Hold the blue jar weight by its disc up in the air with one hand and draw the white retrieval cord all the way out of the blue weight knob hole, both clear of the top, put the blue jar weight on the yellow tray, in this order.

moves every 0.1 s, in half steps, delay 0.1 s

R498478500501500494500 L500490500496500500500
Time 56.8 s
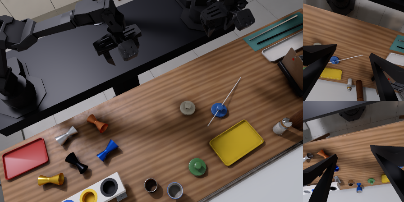C562 R463659370499600500589501546066 L548656395500600501589499546066

L501494492494502499500
L500500480490506499500
L503514458482514498500
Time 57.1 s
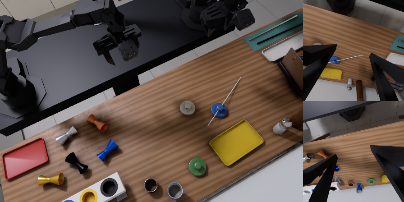C562 R463659370499600500589501546066 L548656394500600500589500546066

L504532432476522497500
L504548410472528495500
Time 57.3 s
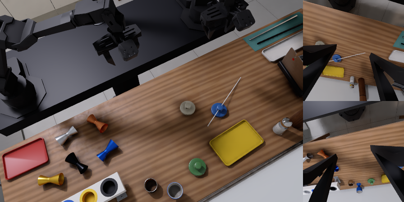C562 R463659370499600500589501546066 L548656391501600496591501542066

L504556396468530494500
L506560388466532494500
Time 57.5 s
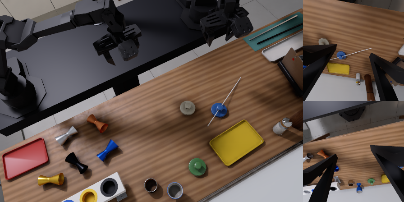C562 R463659370499600500589501546066 L548660384501599488594503534066

L507562386464534494500
L509564386464534494500
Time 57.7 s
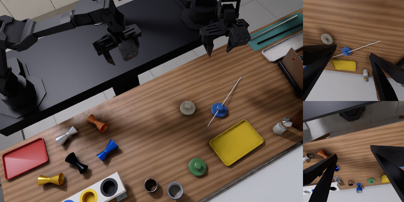C562 R463659370499600500589501546066 L549665375501598479597504525066

L507564384464534494500
L507564384464534494500
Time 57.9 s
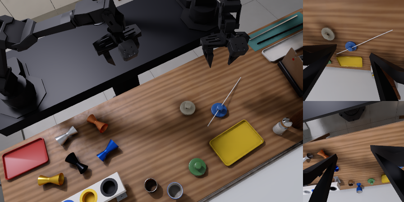C562 R463659370499600500589501546066 L549670366500595470599505515066

L507562384464534496500
L508560396466530496500
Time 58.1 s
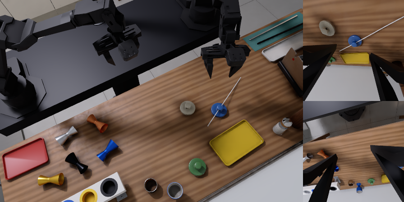C562 R463659370499600500589501546066 L549676358498592462600504504066

L510558413470522497500
L513556435478514500500
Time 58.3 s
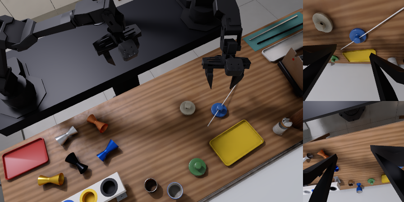C562 R463659370499600500589501546066 L550682350495589455600503495066

L516556462486508500500
L516550482
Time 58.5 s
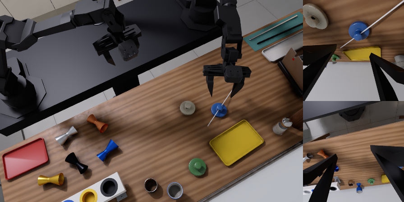C562 R463659370499600500589501546066 L550686345494586450600502491066

L513540491
L509526495
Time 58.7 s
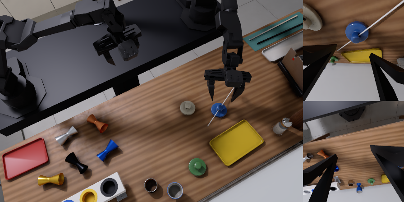C562 R463659370499600500589501546066 L551691344493586449599502490066

hold
hold
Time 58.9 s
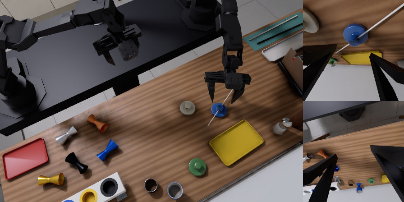C562 R463659370499600500589501546066 L552693344493586449599502490066

hold
hold
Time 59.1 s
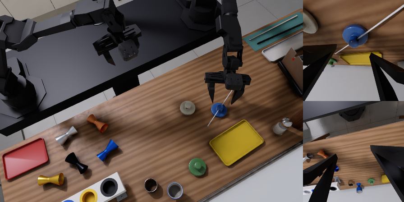C562 R463659370499600500589501546066 L552694344493586449599502490066

L501500494
L499508492
L495520487
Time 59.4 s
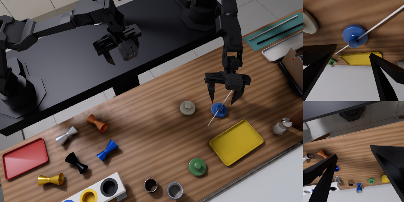C562 R463659370499600500589501546066 L552694344493586449599502490066

L492530485
L490536485
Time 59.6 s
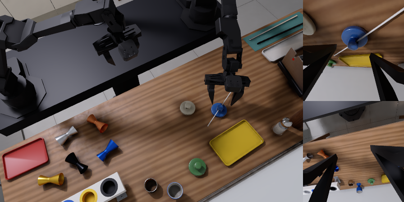C562 R463659370499600500589501546066 L552697343493586449599502490066

L491538487
L493538491
